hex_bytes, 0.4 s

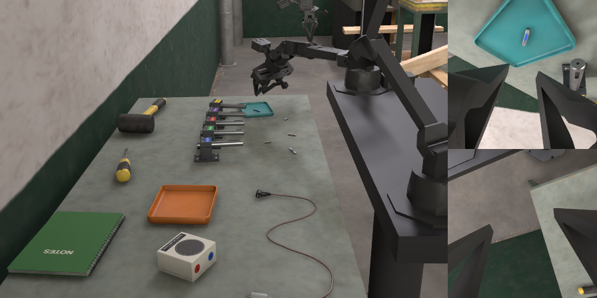R 286 344 1849, 0 100 -3, -14 -3 -99, 66. L 97 464 1618, -41 77 49, -76 1 -65, 30. Camera 541, -2 38 93, 100 4 0

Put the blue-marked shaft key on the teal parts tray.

80080080080080080000078E8375DF8037F07FC8C0
